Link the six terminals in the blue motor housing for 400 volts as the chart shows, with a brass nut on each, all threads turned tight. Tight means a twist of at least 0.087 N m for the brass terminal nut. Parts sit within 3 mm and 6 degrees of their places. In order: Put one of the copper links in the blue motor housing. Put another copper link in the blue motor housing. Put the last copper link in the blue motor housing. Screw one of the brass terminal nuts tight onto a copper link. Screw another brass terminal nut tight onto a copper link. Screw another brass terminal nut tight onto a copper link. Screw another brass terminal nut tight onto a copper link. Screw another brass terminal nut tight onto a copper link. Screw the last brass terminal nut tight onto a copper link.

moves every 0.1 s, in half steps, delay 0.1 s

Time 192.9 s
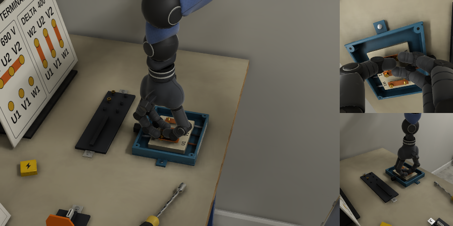C537 R500725517503600503417501556000t500489659i515512661m485501656e584602565

R494492500501460501500t500499500i500501500m500501500
R493490499500426500500t500498500i500502500m500502500e503484497
R493490499500404500500t500497500i500504500m500504500e506478497
R493492499500398500500t500496500i500504500m500504500e507480498
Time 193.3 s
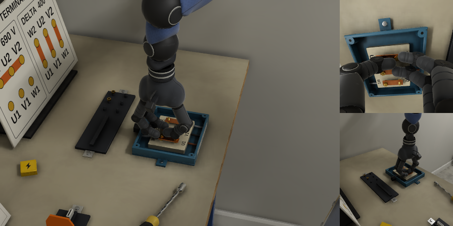C537 R499725517502600504406500533000t500487659i515513661m485502656e584600565

R494496497500398500500i500502500m500506501e506490500
R494498497500400500500t500499499i500500499m500507502e506492500
R494498495500402500500i500499499m500507503
R496498493500402500500i500499499m500505503e508486500
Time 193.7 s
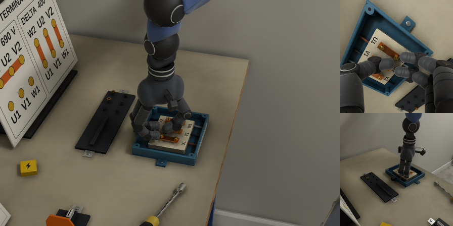C537 R497724517498600504408500462005t500484659i515516661m485508657e584596564

R497498492499402501500e506488497
R498496493499402499500e507486498
R498496493499402499500i500499500m500501501
R498498493500402500500e504490498
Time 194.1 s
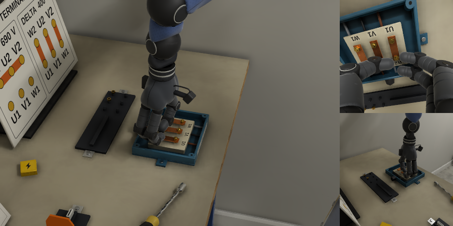C537 R497724516496600502455500411007t500484658i515515660m485513659e585593563

R500498492499402501500
R501496490500402500500e501484496
R503496491500402500500e498482493
R503498491500400500500e498480493
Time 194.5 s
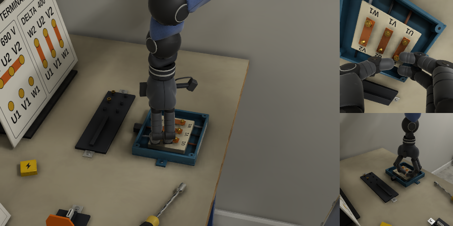C537 R497724515496600499524500403007t500484658i515514660m485513660e585590562

R504498493500400500500e496486493
R505496494500400500500e494484492
R505498494500398500500e493482490
R505498494499396499500e491480489
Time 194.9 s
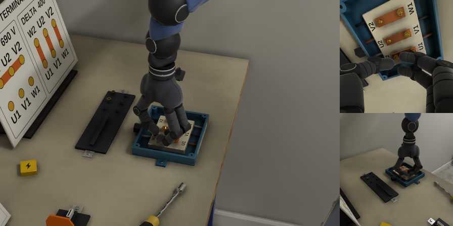C537 R497724514498600497582500443007t500484658i515514660m485513660e584585560

R506496497499398499500e490478488
R504496498500398500500
R507498498500400500500e487476485
R508498500500398500500
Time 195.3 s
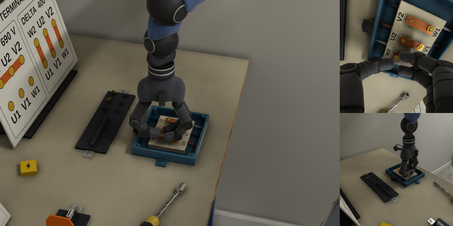C537 R498724514501600496599500513007t500484658i515514660m485513660e581580557

R507496501500398500500e485472481
R506496503499398499500
R503498503499398499500e481476479
R503502503500398500500
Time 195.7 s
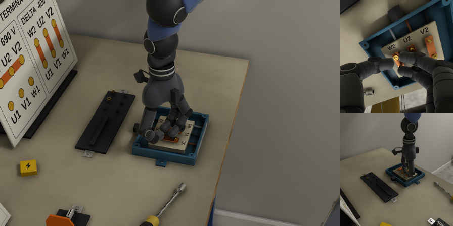C537 R500724514503600498565500576007t500484658i515514660m485513660e578574553

R503502503500402500500
R501500501500416500500e502522513
R499500501500434500500e515550533
R501502501500464500500
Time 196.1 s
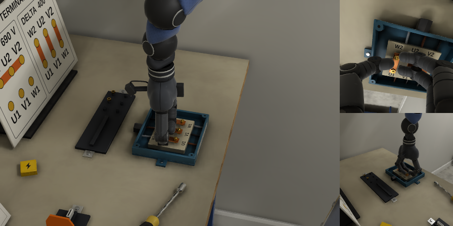C537 R500725515504600501502499600007t500484658i515514660m485513660e576572550

hold
hold
R498496496500500500500
hold
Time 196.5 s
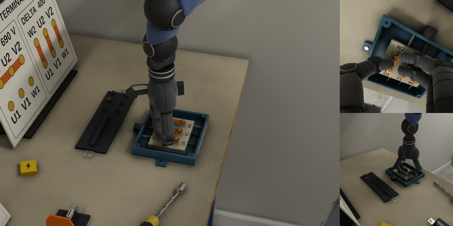C537 R500725516504600501486499599007t500484658i515514660m485513660e577576553

hold
R500498497500502500500t500505500i500495500m500495500e507516512
R500498497500504500500e510526518
R500498497500508500500i500495500m500495500e509532520
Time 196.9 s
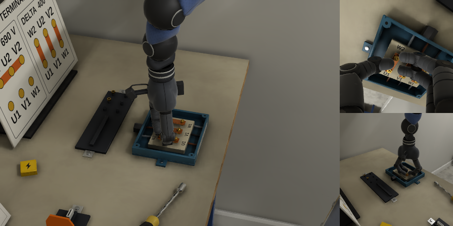C537 R500725516504600501486500599005t500485658i515513660m485513660e578577554

R501498496500514500500t500502498i500498498m500499499e506534517
R500498494500534500500t500507495i500493496m500495497
R500498494500560500500t500513491i500489493m500492494
R498496493501582499500t500514490i500487492m500491494
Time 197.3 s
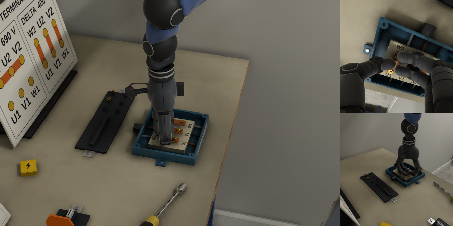C537 R500725515504600500499500600000t500488658i515512660m485508659e580583557

R498496493503596500500t500515490i500486492m500492496e510528515
R497498494501602501500i500485492
R497498494500604500500t500515490e518534519
R497498494500602500500t500515490i500484491m500495498
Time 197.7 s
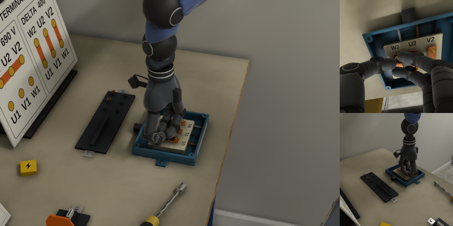C537 R500725514503600498559499581000t500489659i515512661m485501656e582588560

R496498496500602500500e516528515
R497498497501600501500
R497498497501600501500
R497498497500598500500e513526512
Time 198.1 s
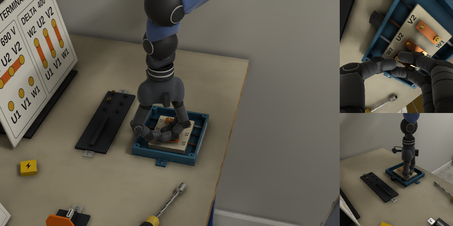C537 R498725514501600496598500520000t500489659i515512661m485501656e585593563

R497498497500598500500
R497498497501598499500
R497498497501598499500e507520510
R497500500500596500500e501506501
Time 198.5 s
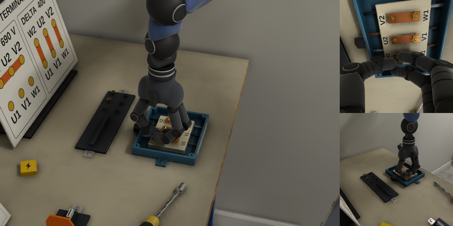C537 R497725514498600496588500452000t500488659i515511661m485500656e587598565

R499500499501594501500e506500503
R499498499501594501500
R500498500500594500500
R500500500500596500500e500520506
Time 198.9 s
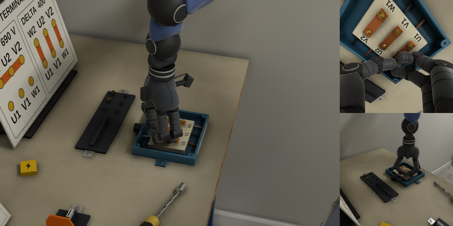C537 R496725515496600499537501407000t500489659i515511661m485500656e587599566

R500500500500596500500
R501498499500598500500
R501498499500598500500e497518503
R501498499500598500500
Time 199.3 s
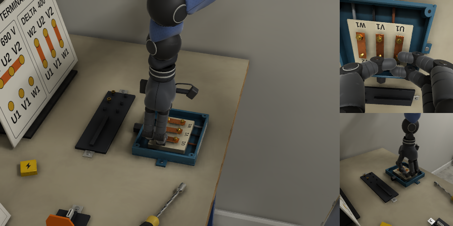C537 R497725517496600501468500405000t500489659i515511661m485500656e587603567

R501498499500598500500e496514502
R503498497500598500500
R503498497500596500500
R503498497500598500500e492518500
